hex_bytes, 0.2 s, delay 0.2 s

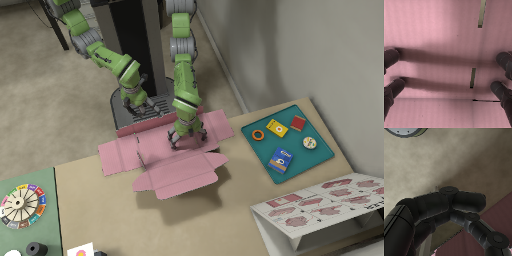R -205 1002 629, 1 100 -1, 90 -1 -44, 63, tips 18 22 112, 18 101 131, -18 7 144, -18 -4 144. L -10 1029 518, 0 100 -1, 94 0 33, 101, tips 18 58 147, 18 -59 146, -18 -58 146, -18 59 146. Base. Camera 1826, 1 88 48, 100 -1 0

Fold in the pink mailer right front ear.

68560D8877FD8057307B080080080080080080080080080080080080080080080080080080038D800800800800800800800800800800800800800800800
